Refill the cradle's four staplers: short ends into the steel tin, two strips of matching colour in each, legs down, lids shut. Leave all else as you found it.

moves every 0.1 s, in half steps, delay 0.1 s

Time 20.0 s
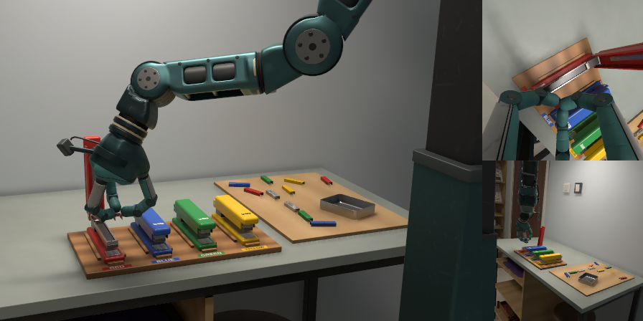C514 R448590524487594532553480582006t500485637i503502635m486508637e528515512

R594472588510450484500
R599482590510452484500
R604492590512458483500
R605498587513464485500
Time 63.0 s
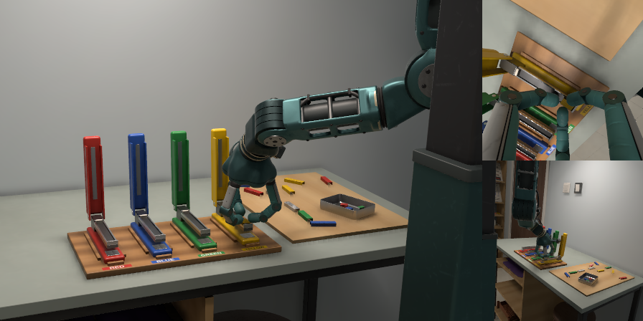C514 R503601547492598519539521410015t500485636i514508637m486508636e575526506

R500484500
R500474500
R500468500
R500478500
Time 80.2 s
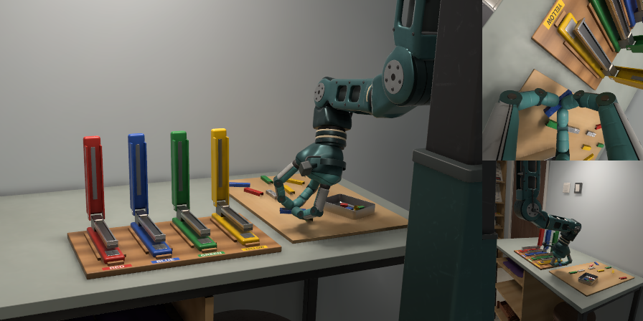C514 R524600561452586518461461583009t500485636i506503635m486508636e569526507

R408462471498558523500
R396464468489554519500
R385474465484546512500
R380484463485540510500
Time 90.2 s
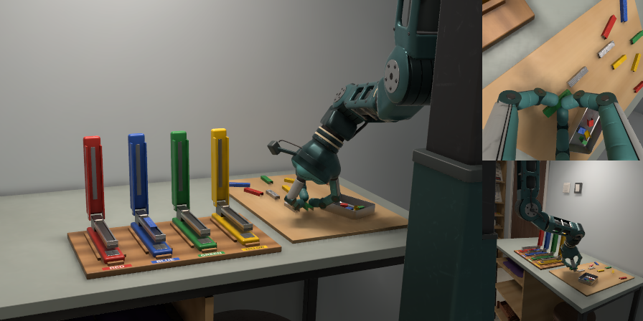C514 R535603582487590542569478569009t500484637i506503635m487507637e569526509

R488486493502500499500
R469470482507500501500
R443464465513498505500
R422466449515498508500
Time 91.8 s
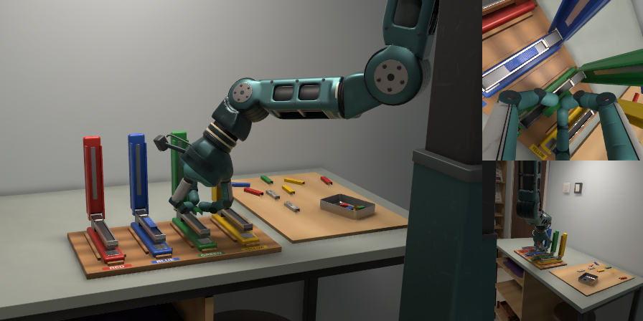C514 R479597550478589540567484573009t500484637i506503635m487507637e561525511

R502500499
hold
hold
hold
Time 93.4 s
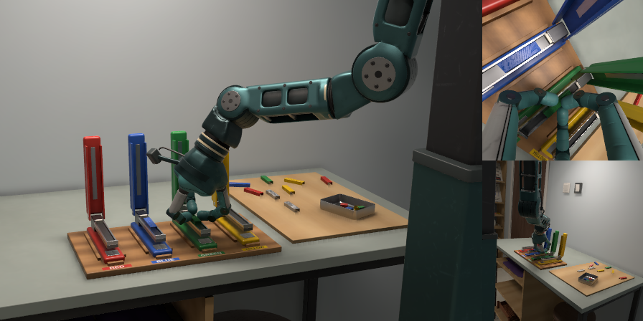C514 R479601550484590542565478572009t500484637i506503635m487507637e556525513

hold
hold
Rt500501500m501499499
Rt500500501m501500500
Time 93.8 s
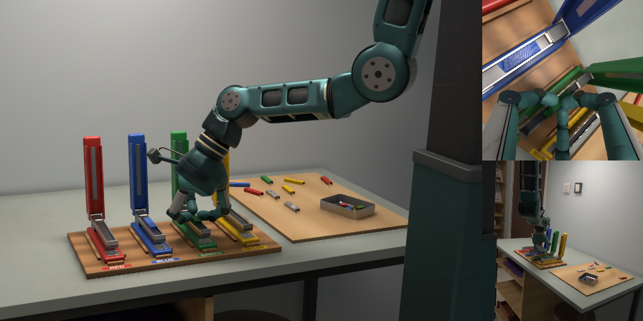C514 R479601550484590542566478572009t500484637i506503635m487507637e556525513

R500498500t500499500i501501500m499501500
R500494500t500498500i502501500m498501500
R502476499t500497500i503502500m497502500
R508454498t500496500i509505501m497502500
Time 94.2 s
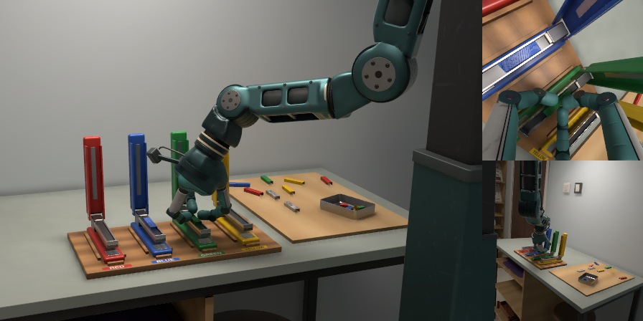C514 R479600550484590542565478572010t500483637i507504635m486508637e557525513

R526424503495498504500t500499500i509505501
R543402510493498508500
R554392525489502510500m499500499
R560390540487508511500
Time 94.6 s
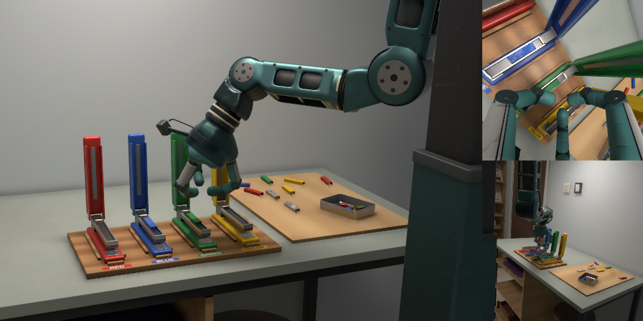C514 R484585550481590539565482574021t500480637i515509636m484510637e564526510

R559398562484520512500
R557412581481532511500
R553428599480540510500
R552444611478546511500
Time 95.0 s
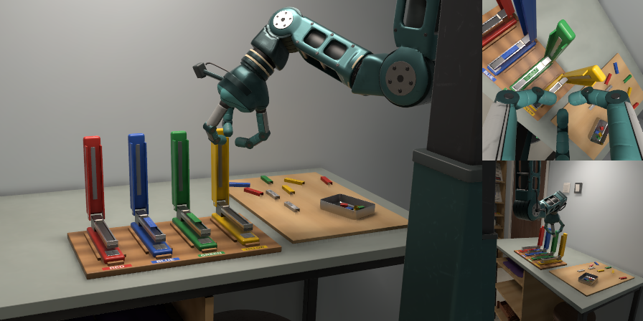C514 R496564562477592531575497566022t500481637i516509636m483510636e567526509

R552456620478550511500
R553466623478550511500
R553476623479550512500
R554482625481550516500
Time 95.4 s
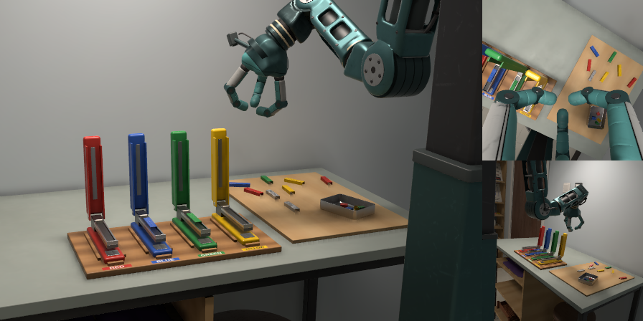C514 R507554586478595523593513535022t500481637i516509636m483510636e562524523

R553488623482548518500
R551492624483548519500
R551496624485550520500
R551496624488552521500
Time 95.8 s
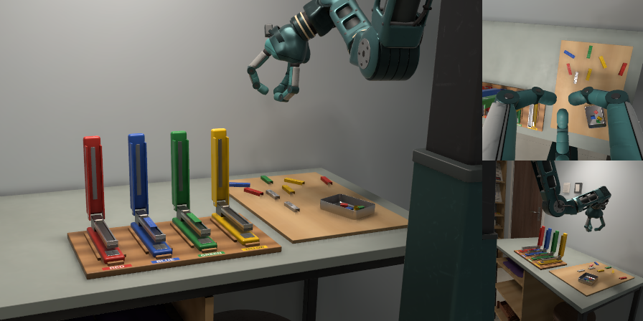C514 R519551612473595517596528498022t500481637i516509636m483510636e563519540

R554494620490552520500
R552494612494550519500
R544500590496542515500
R532506562499530512500
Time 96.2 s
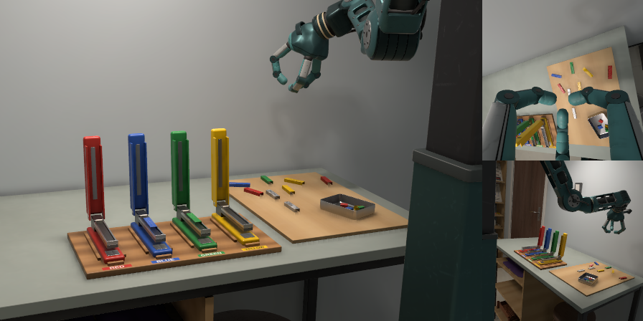C514 R530550638465592520583540460022t500481637i516509636m483510636e567512554

R516506532503516505500
R504502509503506501500
hold
hold
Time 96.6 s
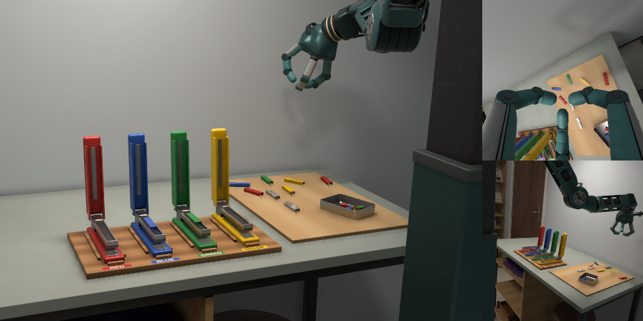C514 R534551647463590524574544449022t500481637i516509636m483510636e569509557

R498502501
R498506501
R500514500e500516500
R500526500e500530500
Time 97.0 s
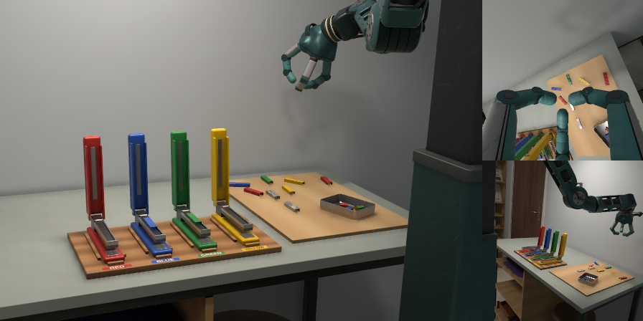C514 R534551647464590525574544449022t500481637i516509636m483510636e569510557

R500538500e500540500
R500544500e500542500
R500554500e500544500
R500552500e500544500
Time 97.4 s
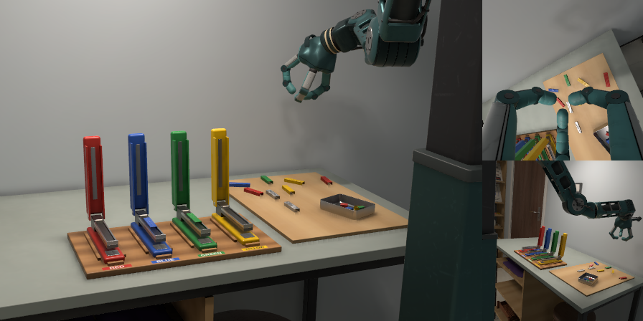C514 R534559646464590525574544449022t500481637i516509636m483510636e569517557

R500546500e500544500
R500542500e500544500
R500542500e500544500
R500544500e500544500
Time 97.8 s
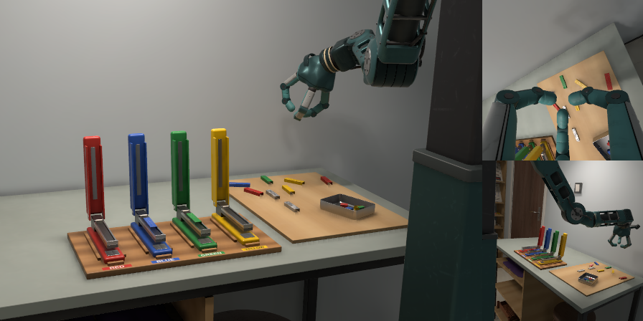C514 R534570646464590525574544449022t500481637i516509636m483510636e569527557

R500544500e500544500
R500544500e500544500
R500542500e500544500
R499542498e500544500
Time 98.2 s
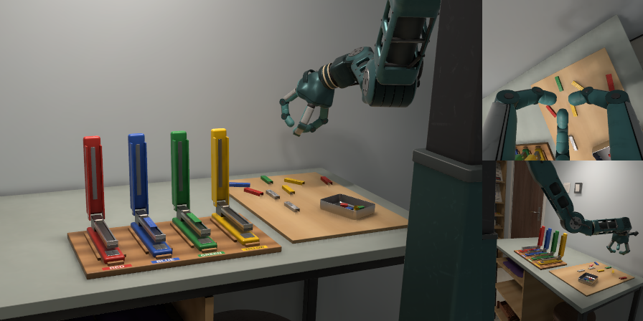C514 R534579647464590525574544449022t500481637i516509636m483510636e569536557

R499542498e500542500
R500542500e500540500
R500540500e500540500
R500538500e500540500
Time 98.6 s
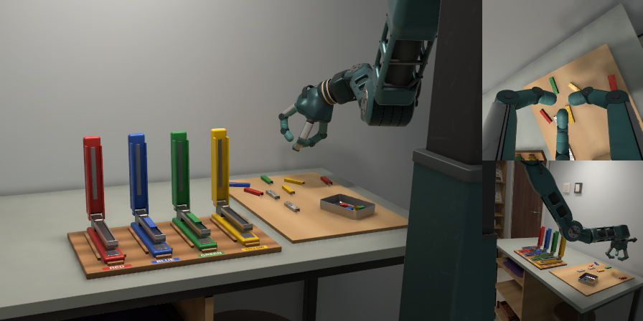C514 R534588646464590525574544449022t500481637i516509636m483510636e569545557

R500538500e500540500
R500538500e500540500
R500538500e500540500
R500536500e500540500
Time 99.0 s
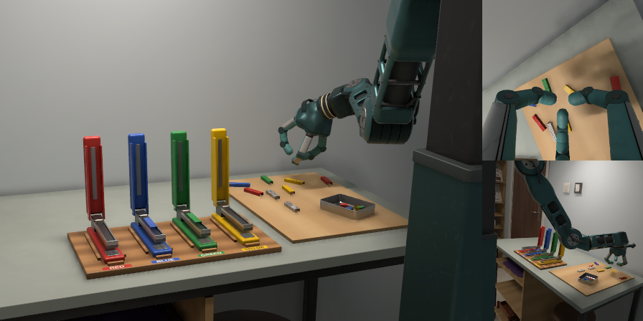C514 R534597646464590525574544449022t500481637i516509636m483510636e569554557

R500526500e498538501
R500514500e498524501
hold
hold
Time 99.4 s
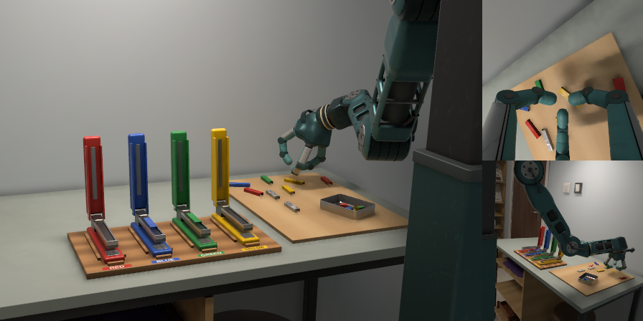C514 R534602646464590525574544449022t500481637i516509636m483510636e569561557

R500516500
R498532501
R498536501
R500530500
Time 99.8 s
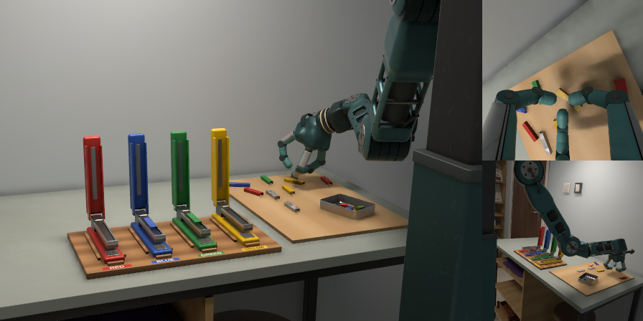C514 R534605646464590525574544449022t500481637i516509636m483510636e569561557

R502518499
hold
hold
hold
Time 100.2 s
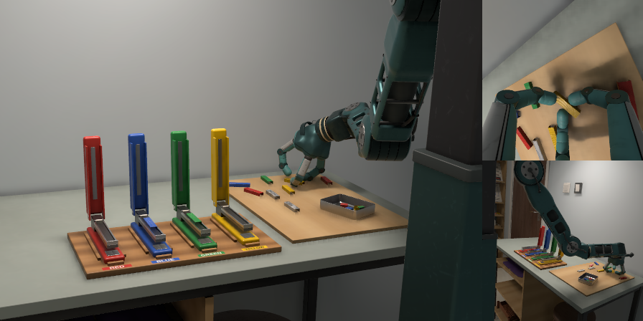C514 R534609646464590525574544449022t500481637i516509636m483510636e569561557

R498500501t500504499i498499500m502499500
R496500502t500506499i496498500m504498500
R496500502t500505500i496498500
Rt500503500i496498500m504498500
R498500501t500500499i498499499m502499499
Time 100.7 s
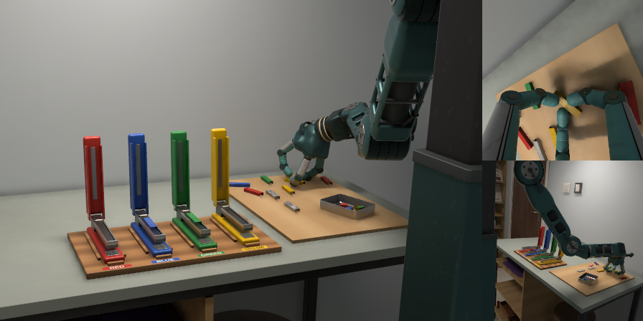C514 R534609647464590525574544449014t500486636i514508636m486508636e569561558

R496500502
R498492501
R500484500
R500474500
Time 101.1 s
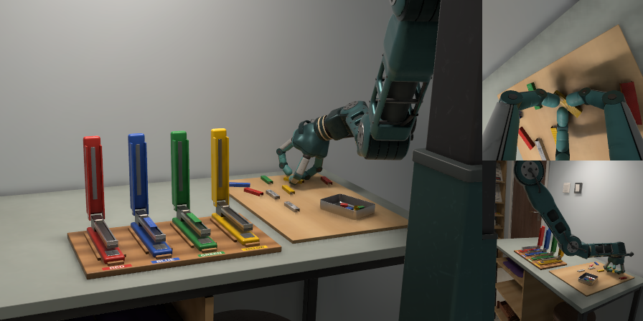C514 R533608647464590525574544449014t500486635i513508637m486508637e569561558

R499470498
R500478500
hold
hold
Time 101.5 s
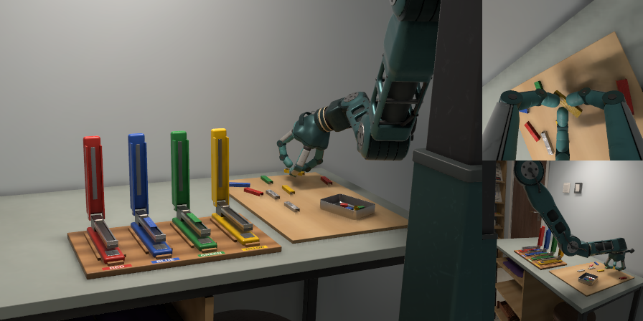C514 R533603647464590525574544449014t500486635i513508637m486508637e569561558

hold
R495490494508488489500
R489482486520476477500
R483484475533464462500
R480488468542452453500
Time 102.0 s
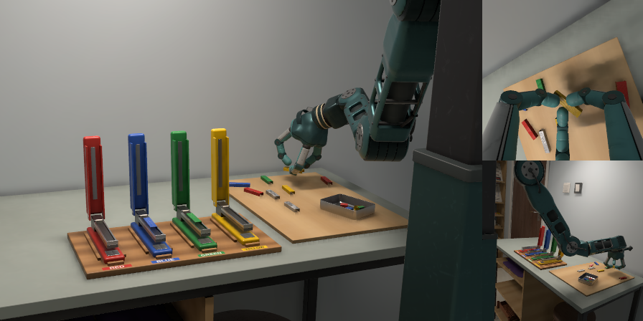C514 R532602646469591528581541459014t500486635i513508637m486508637e568562556

R477490462545446447500
R479492461548444443500
R478492460548442443500
R477490458546442444500
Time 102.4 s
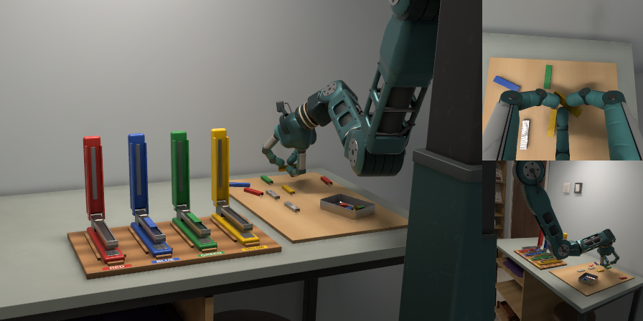C514 R529599639489586550599512503014t500486635i513508637m486508637e563567547

R478490455544442443500
R478492451543440441500
R479490448543440441500
R480490445543440441500
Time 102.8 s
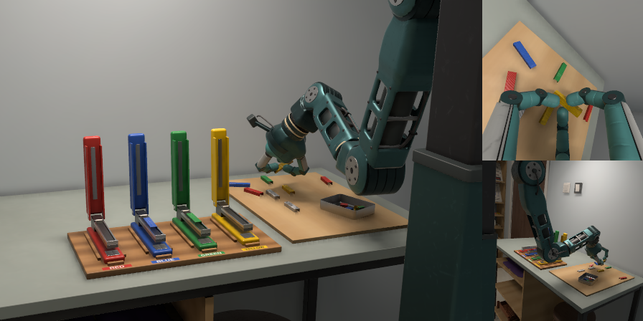C514 R524597630494568573584463541014t500486635i513508637m486508637e561572535

R479490443540440440500
R480488441537438440500
R480486441536438440500
R481486438534436441500
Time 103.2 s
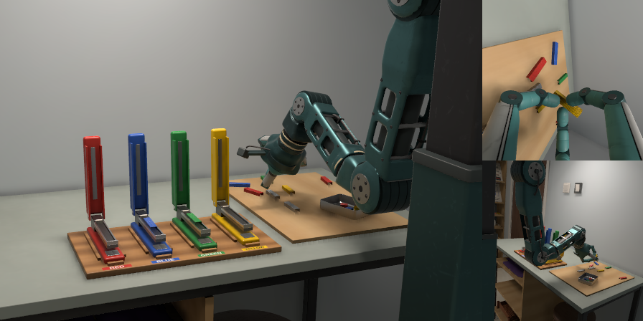C514 R520594618483548586535421551014t500486635i513508637m486508637e562576522

R480488436534436441500
R482488435531434440500
R481490434529434441500
R482492431529434441500
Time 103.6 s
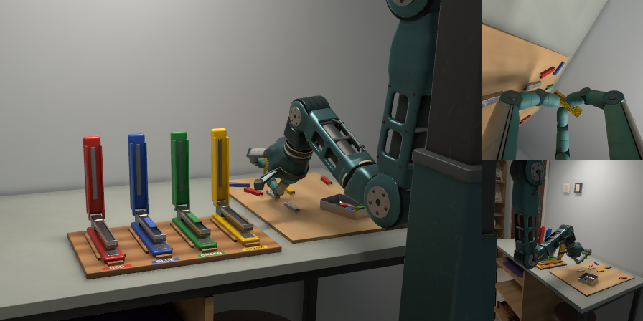C514 R515591604461539583476408532014t500486635i513508637m486508637e567577511

R484494430529434441500
R485496432528432439500
R485498432531434440500
R485500434531434440500
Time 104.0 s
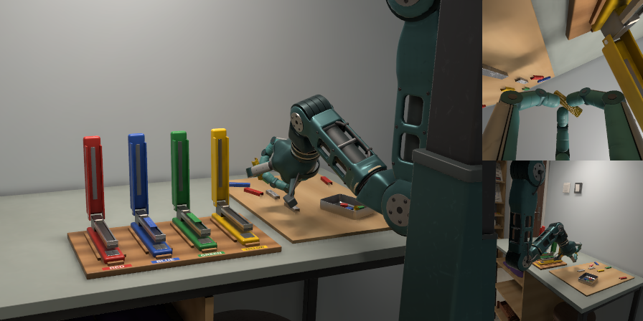C514 R511589589441545567432427490014t500486635i513508637m486508637e573577503

R485500438531434440500
R485502441531434440500
R484506443531434440500
R482506449531434440500
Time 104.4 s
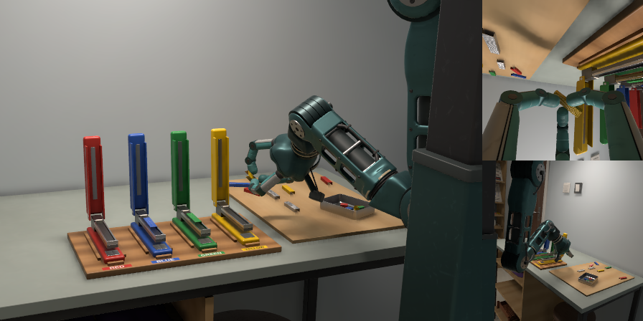C514 R508590575436560548425469441014t500486635i513508637m486508637e579577500

R482508453529434441500
R480510459528434439500
R479510466528434439500
R477510471530436439500
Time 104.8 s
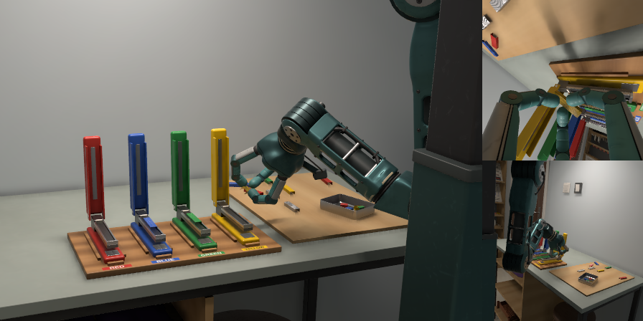C514 R504592564447578535459513410014t500486635i513508637m486508637e581576501

R475510476531438440500
R475512481529442446500
R480522485522456458500
R487528491515472472500
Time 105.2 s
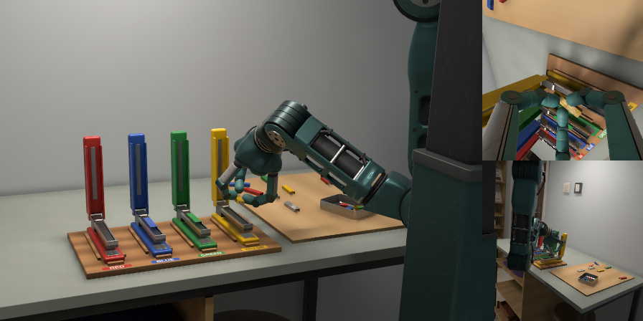C514 R499594559469589534514540409014t500486635i513508637m486508637e577577505

R494520496507486488500
R500508500503494496500
hold
hold
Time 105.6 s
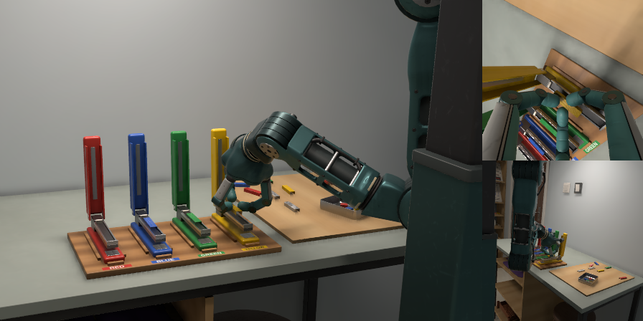C514 R498598558476590537532543415014t500486635i513508637m486508637e576577505

hold
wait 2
R497502499
R497504499498502501500
R498506501
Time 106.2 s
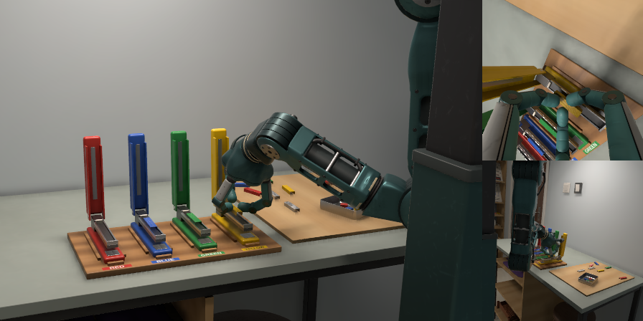C514 R498599558476590537531543415014t500486635i513508637m486508637e577577505

R500508500
R500508500
R500506500
R503504501
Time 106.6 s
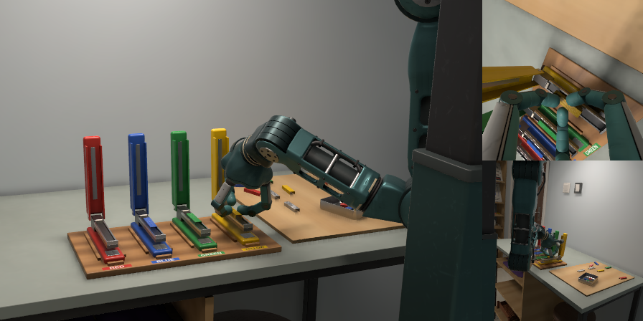C514 R497600558476590537531543415014t500486635i513508637m486508637e577577505

R505502502502500499500
R503502501505500491500
R497504499506500484500
R496502500505500488500
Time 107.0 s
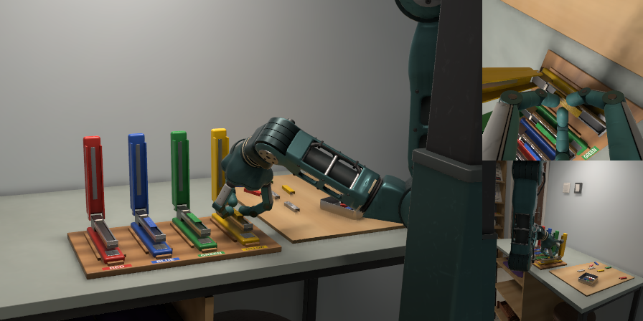C514 R498601558480590539533543416014t500486635i514508637m486508636e577577505

R498500501
hold
hold
hold
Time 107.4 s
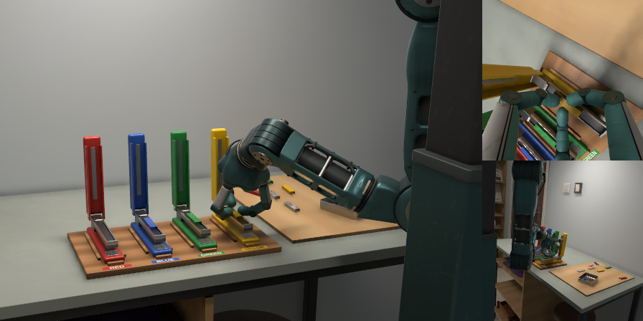C514 R498601558483590540534544417014t500486635i513508637m486508636e575577506

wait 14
Rt500499501i499500499m501500499
R500498500t500497501i501501500m499501500
R500494500t500495501i503502500m498501500
R504478498502500499500m497502500
R511458499505500497500m498501500
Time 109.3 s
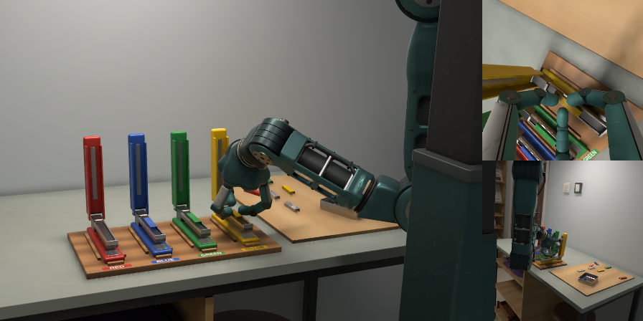C514 R498600558483590540534544417017t500483636i514508636m485509636e574577506

R529438510516504492500
R552424524526510485500
R566424544529524482500
R569430560523540482500
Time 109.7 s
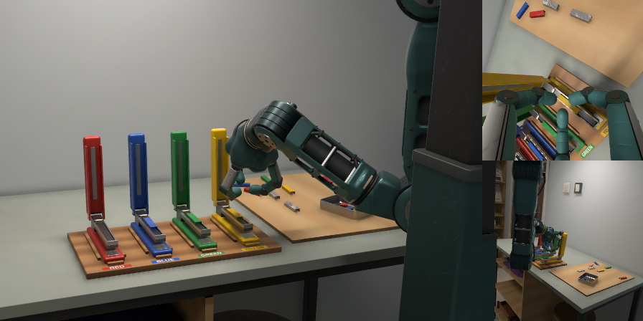C514 R504588561489586550534551421021t500481636i516510637m483510636e574577506

R562444568509554487500
R550458571496564491500
R534472575486568494500
R518484578476564492500
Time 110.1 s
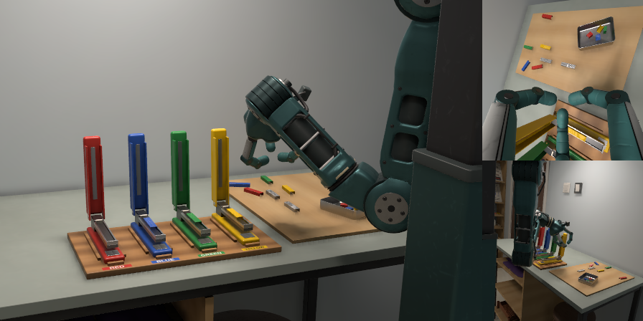C514 R518576574517582555510554417021t500481636i517510637m483510636e560577510

R500498582466556485500
R487508587460548482500
R481518580458532478500
R480526572456516479500
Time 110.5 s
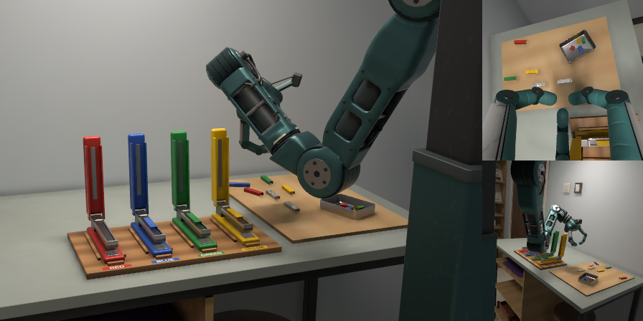C514 R520575590543587522477534409021t500481636i517510637m483510636e536567530

R481536565456508483500
R486546562460502495500
R488556562462498505500
R487566564469498518500
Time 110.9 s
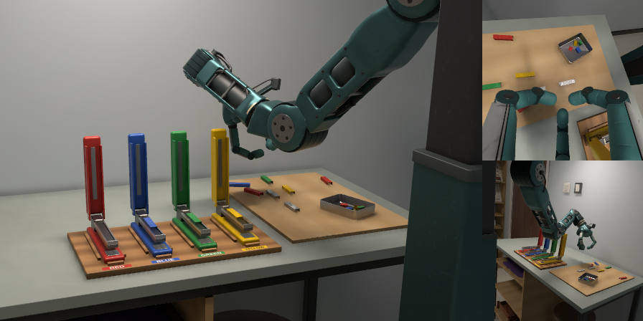C514 R517582604555583490472507404021t500481636i517510637m483510636e526553549

R479578570478500537500
R475580563489502546500
R479570544497504539500
R486550522502504526500
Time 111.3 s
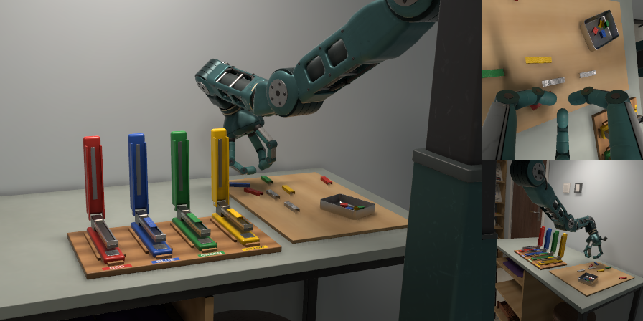C514 R513597617538589474472484405021t500481636i517510637m483510636e526540563

R491526509
hold
hold
hold
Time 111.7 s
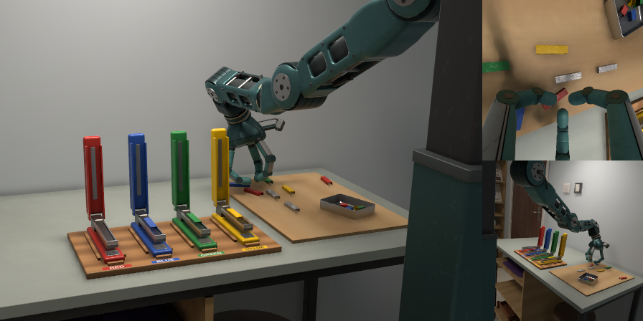C514 R511604620527592473473481406021t500481636i517510637m483510636e528539565

hold
R500512500
R497524499
R497526499
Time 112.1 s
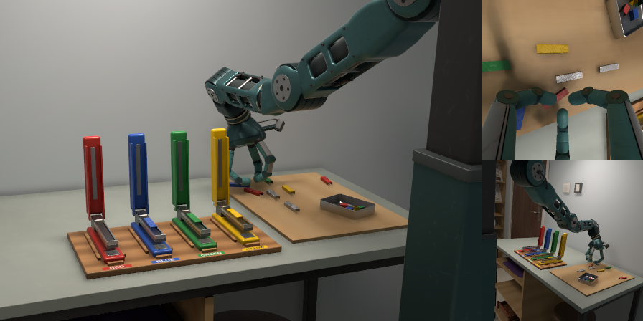C514 R511605620527593474473481406021t500481636i517510637m483510636e528539565

R498520501
R500512500
hold
hold
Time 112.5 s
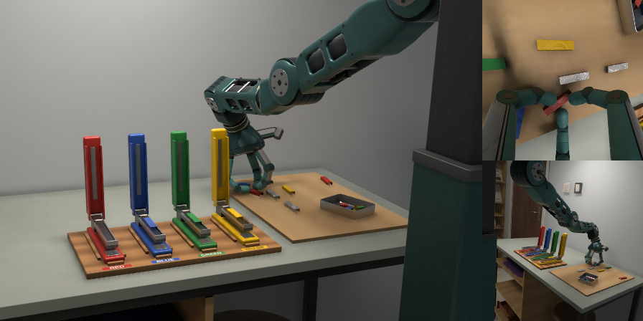C514 R510609620527593474473481406021t500481636i517510637m483510636e527537566

hold
Rt500506500i495497500m504498500
hold
Rt500505500m504498500
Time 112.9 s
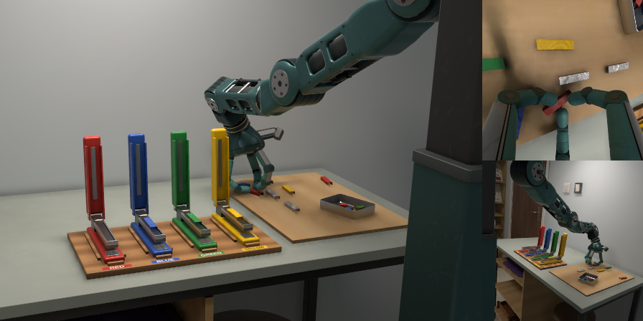C514 R510609620527593474473481406017t500484636i514508637m485509637e527537566

Rt500499500i495497500m501500500
Ri495497500
hold
Ri495497500
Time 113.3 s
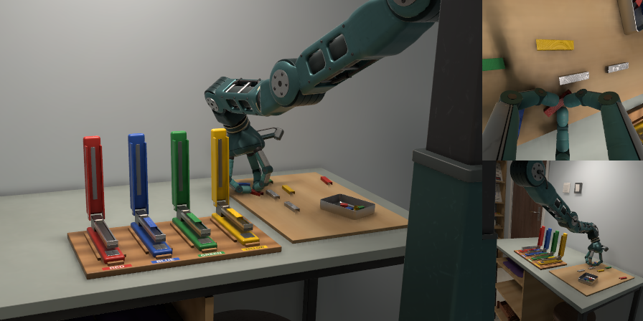C514 R510609620527593474473481406011t500484637i509505637m486508637e527537566

Rt500501500i499499499m502499499
Rt500502499i499499498m503498498
Rt500502500i498499500m502499500
Rt500502499i498499499m502499499
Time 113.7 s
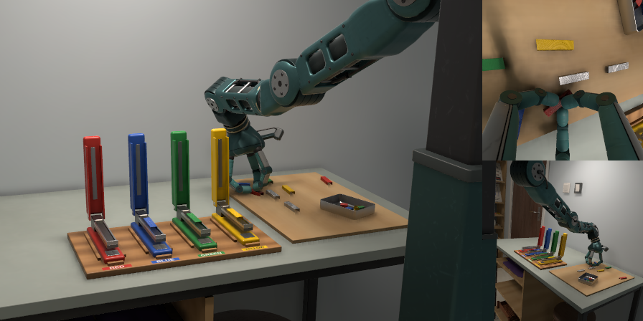C514 R510609620527593474473481406009t500484637i506503636m486508637e527537566

hold
R500496500
R500488500
R500478500
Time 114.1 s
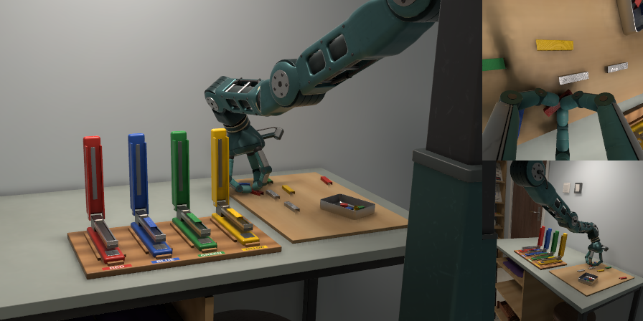C514 R510609620527593474473481406007t500485637i504503635m486508637e527537566

R500470500
R501472502
hold
hold
